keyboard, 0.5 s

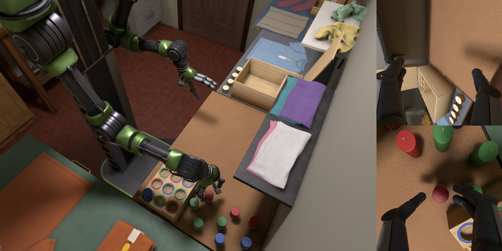R 86 1018 400, 10 98 -19, -87 0 -48, 52, tips 0 -35 145, 12 34 146, -12 34 146. L 76 908 868, 72 54 -43, -47 84 28, 126, tips 0 75 145, 12 -75 147, -12 -74 147. Base. Camera 1909, 0 81 59, 100 1 0

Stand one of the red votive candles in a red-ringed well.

R> f21 w2
